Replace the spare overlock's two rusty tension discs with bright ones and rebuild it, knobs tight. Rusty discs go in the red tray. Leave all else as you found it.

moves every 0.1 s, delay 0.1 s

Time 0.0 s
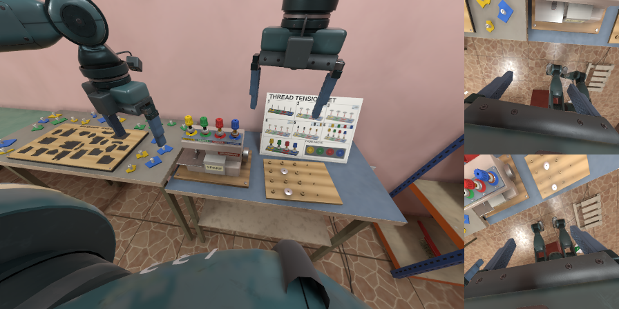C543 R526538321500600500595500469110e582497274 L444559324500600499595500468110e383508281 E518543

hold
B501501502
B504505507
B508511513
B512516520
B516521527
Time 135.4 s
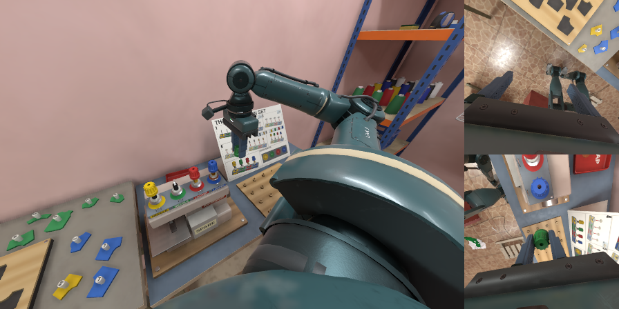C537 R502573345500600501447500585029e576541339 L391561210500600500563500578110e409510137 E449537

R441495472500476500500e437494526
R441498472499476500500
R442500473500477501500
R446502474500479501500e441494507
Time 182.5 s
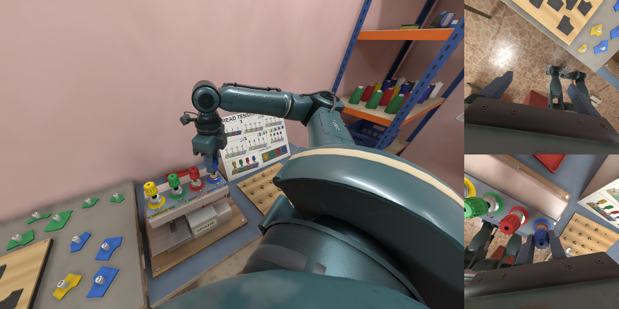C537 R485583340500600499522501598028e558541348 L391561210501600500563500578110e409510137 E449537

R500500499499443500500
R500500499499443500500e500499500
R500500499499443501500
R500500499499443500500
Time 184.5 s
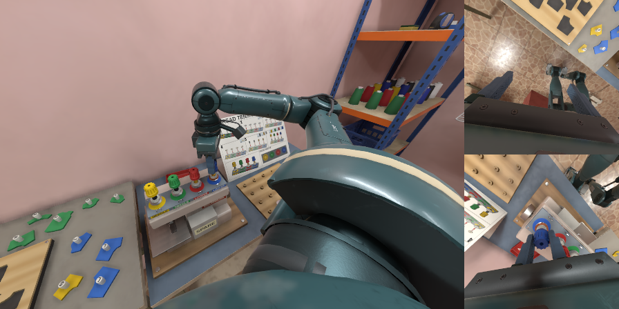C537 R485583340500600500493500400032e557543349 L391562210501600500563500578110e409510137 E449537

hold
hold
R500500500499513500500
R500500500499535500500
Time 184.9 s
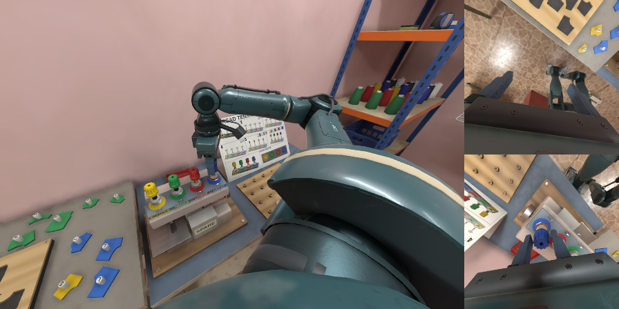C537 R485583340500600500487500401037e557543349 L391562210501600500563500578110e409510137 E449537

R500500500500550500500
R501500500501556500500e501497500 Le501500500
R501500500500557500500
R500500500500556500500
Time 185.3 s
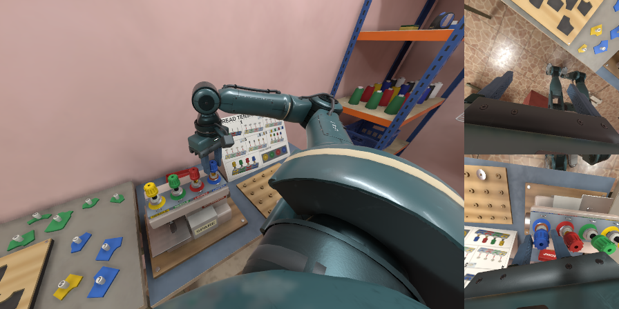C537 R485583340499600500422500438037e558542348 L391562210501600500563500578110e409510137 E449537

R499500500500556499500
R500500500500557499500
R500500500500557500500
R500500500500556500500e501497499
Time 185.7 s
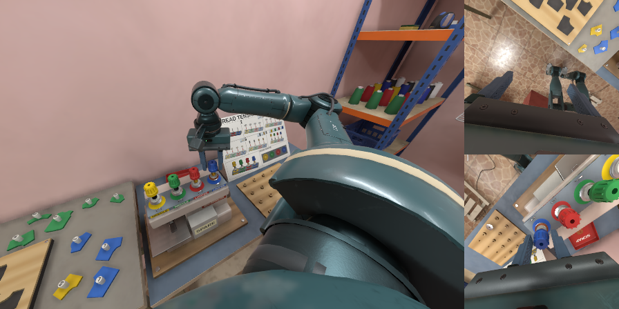C537 R485583340500600500401500516037e557542349 L391562210501600500563500578110e409510137 E449537

R500500500500556500500 Le499503500
R500500500500557500500
R500500500500557500500e500499499
R500500500500556500500
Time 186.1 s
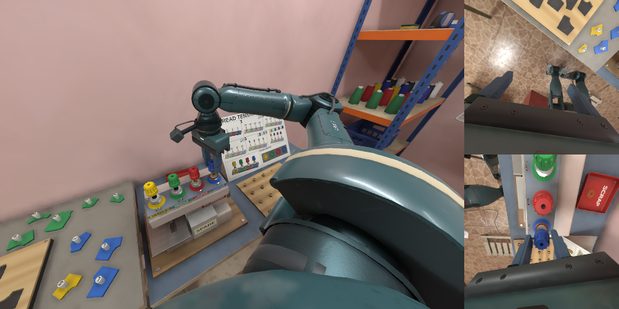C537 R485583340500600500444500583037e558541348 L391561210501600500563500578110e409510137 E449537

R500500500500556500500
R500500500499556499500
R500500500499557500500
R500500499500557500500e501497499
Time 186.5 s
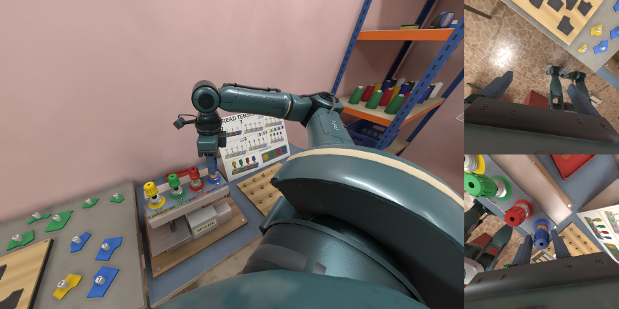C537 R485583340499600499522501597037e558541348 L391561210501600500563500578110e409510137 E449537

R500500500500557500500
R500500500500556500500
R500501500500556499500
R500500500500556499500
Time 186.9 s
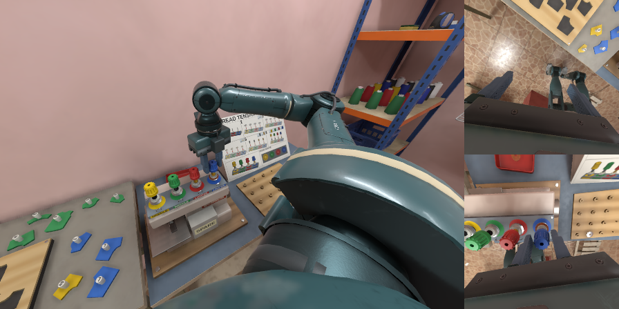C537 R485583340499600499587501550037e558541348 L391562210501600500563500578110e409511137 E449537

R500500500500557500500
R500500500500557500500e501497499
R500500500500556500500
R500499500500556500500
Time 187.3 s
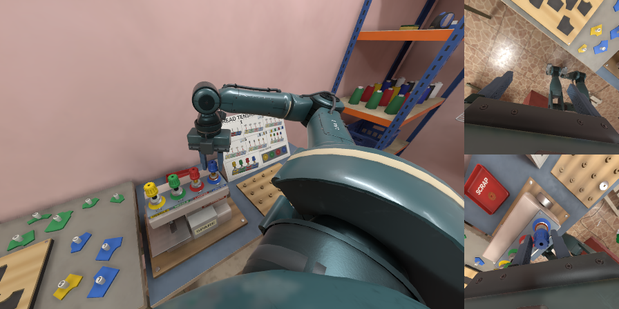C537 R485583340499600500596501471037e558541348 L391562210500600500563500578110e409511137 E449537

R500500500500557500500
R500500500500557500500
R500500500500544500500
R500500500500522500500
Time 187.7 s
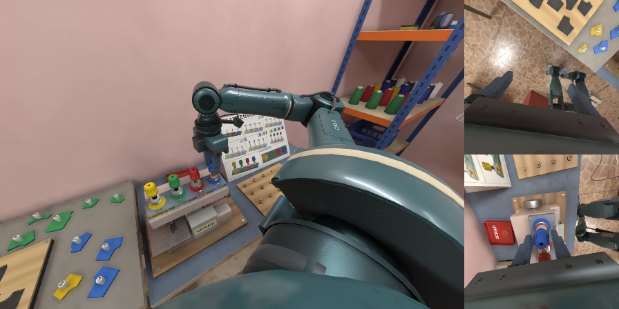C537 R485583340499600500549500413037e558541348 L391562210501600500563500578110e409511137 E449537

hold
hold
R500500500500500500463
hold
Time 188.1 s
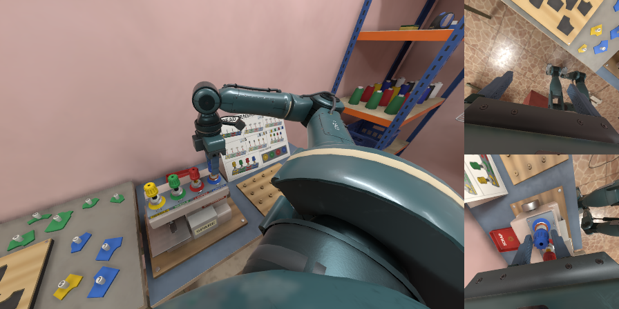C537 R485583340499600500544500410037e558541348 L391562210501600500563500578110e409511137 E449537

hold
hold
R500500500500496500500
R500500500500477500500
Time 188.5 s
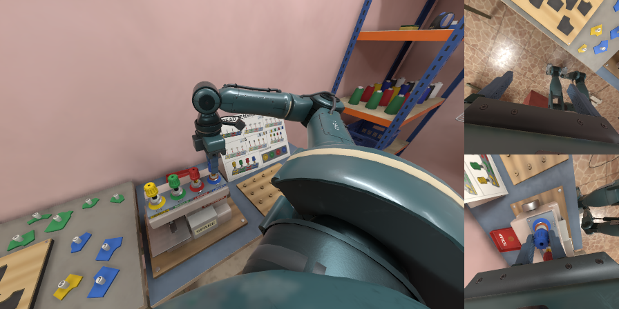C537 R485583340499600500545500411028e558541348 L391562210501600500563500578110e409511137 E449537

R500500500500456500500e501498499
R500500500500445500500
R500500500500444500500
R500500500500444500500
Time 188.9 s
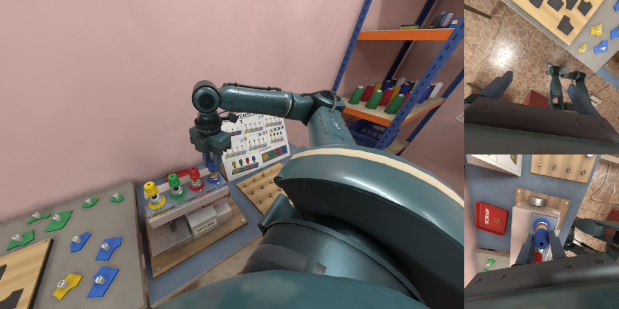C537 R485583340499600500588501453028e558540348 L391561210501600500563500578110e409510137 E449537

R500500500500443500500
R500500500500443500500
R500500500500444500500e500499500
R500500500500444500500
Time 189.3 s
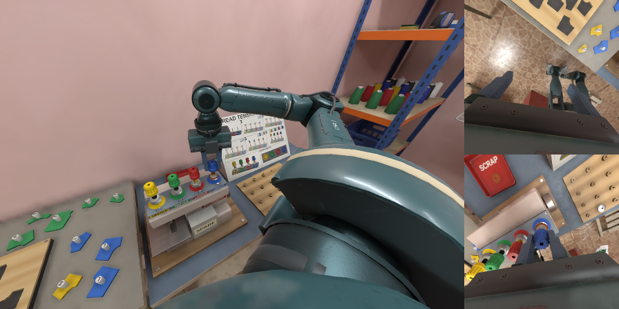C537 R485583340500600500591501542028e558541348 L391562210500600500563500578110e409510137 E449537

R500500500500443501500
R500500500499443501500
R500500500499443500500
R500500500500444500500e499498499
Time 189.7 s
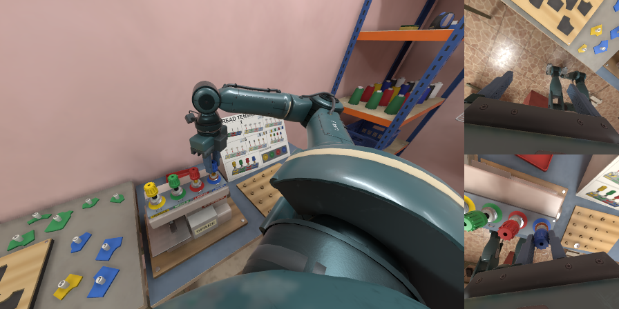C537 R485583340500600499531501595028e558542349 L391562210501600500563500578110e409511137 E449537

R500500500500443501500
R500500499499443500500
R500500499500443500500
R500500499500443500500
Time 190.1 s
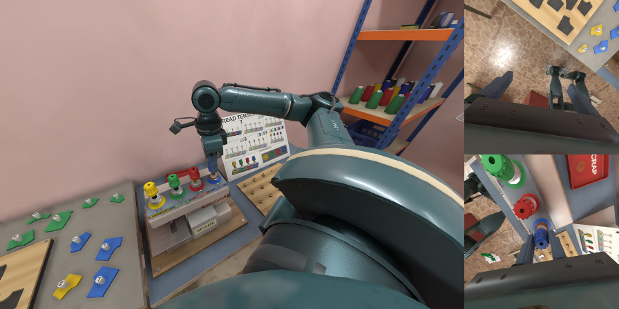C537 R485583340500600500451500587028e558541348 L391561210501600500563500578110e409510137 E449537

R500500499499444500500
R500500499499444500500e501498499
R500500499500443500500
R500500499500443500500
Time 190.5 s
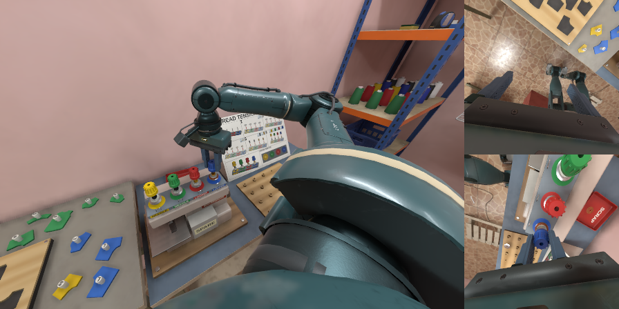C537 R485583340500600500403500524028e557541349 L391561210501600500563500578110e409510137 E449537

R500500499500443500500
R500500499499443500500
R500500499499443500500
R500500499500443501500
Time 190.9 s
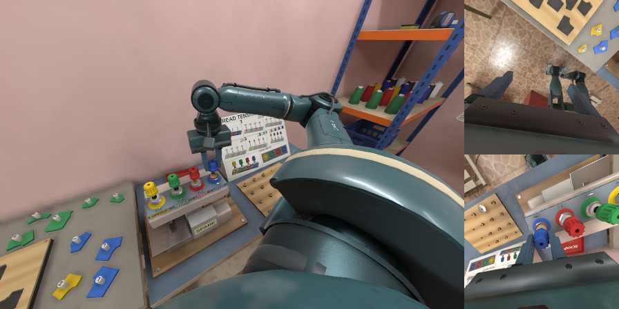C537 R485582340500600500416500445028e557542349 L391561210501600500563500578110e409510137 E449537

R500500499500443501500e501498498
R500500499499443500500
R500500499499447500500
R500500499499466500500
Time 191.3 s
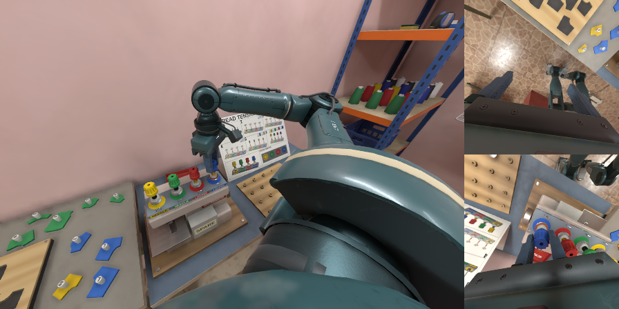C537 R485583340500600500482500402028e557542349 L391562210500600500563500578110e409510137 E449537

hold
R500500499500498500500
hold
hold
R500500500499500500510
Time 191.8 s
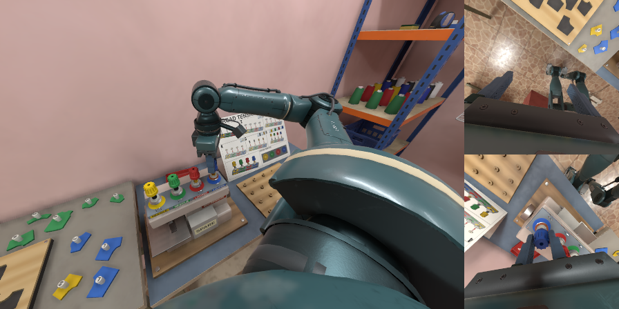C537 R485583340500600500493500400028e557542349 L391562210501600500563500578110e409510137 E449537

R500500500499500500509
R500500500
hold
R500500500500504500500
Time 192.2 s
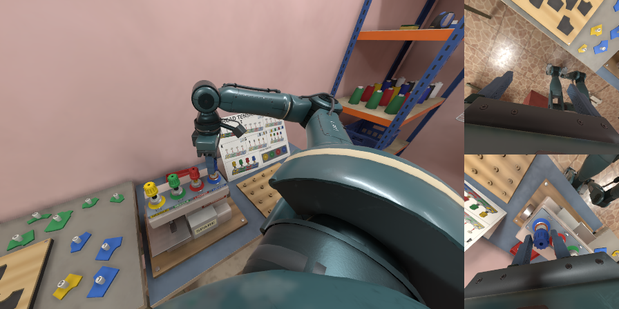C537 R485583340500600500493500400037e557542349 L391562210501600500563500578110e409510137 E449537

R500500500501523500500
R500500500501544500500
R500500500500554500500
R500500500500556500500e500497499
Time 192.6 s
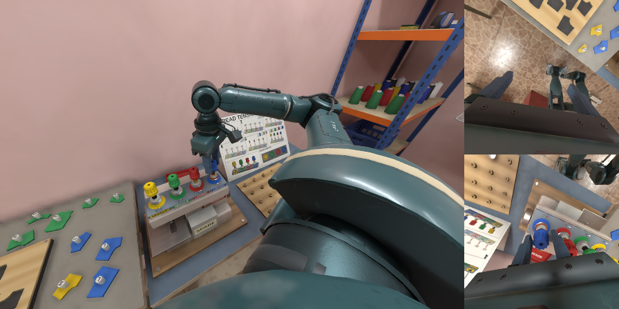C537 R485583340499600500444500417037e557542349 L391562210501600500563500578110e409510137 E449537

R500500500500557500500
R500500500500557500500
R501500500500557500500
R500500500500557500500
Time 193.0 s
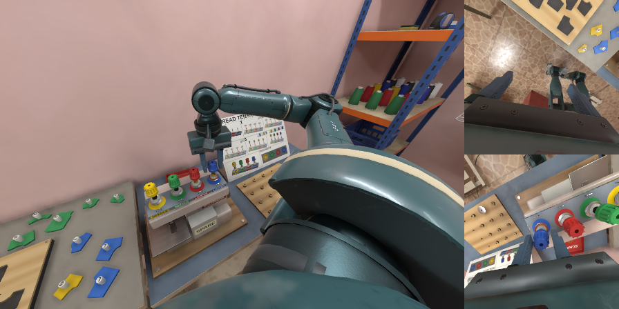C537 R485583340500600500401500484037e558542349 L391562210501600500563500578110e409511137 E449537

R500500500500556500500
R500500500499556499500e500497500 Le501500500
R500500500499557499500
R500500500500557500500
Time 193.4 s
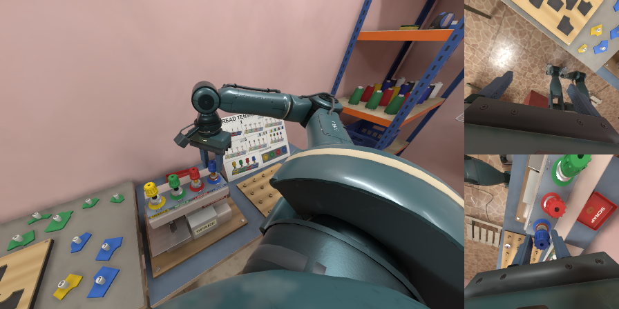C537 R485583340500600499415500553037e558541349 L391562210501600500563500578110e409510137 E449537

R500500500500556500500
R500500500500556500500
R500500500500556500500
R500500500500556499500e500496499
